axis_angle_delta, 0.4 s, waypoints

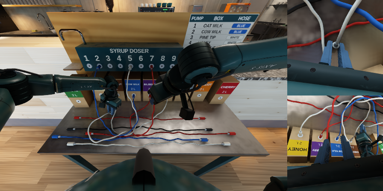R 382 -49 1044, 42 25 -87, -52 85 -1, 26. L 492 203 833, -7 20 -98, 45 88 15, 15. Base. Head 0 41. Camera 114 0 1303, 75 0 -66, 0 -100 0

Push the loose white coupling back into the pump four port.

right position: 0.0 0.0 0.0
left position: -1.2 0.0 5.1; rotation: -0.37 -0.81 0.46 5.1; gripper: 0.0
base: 0.0 0.0 0.0
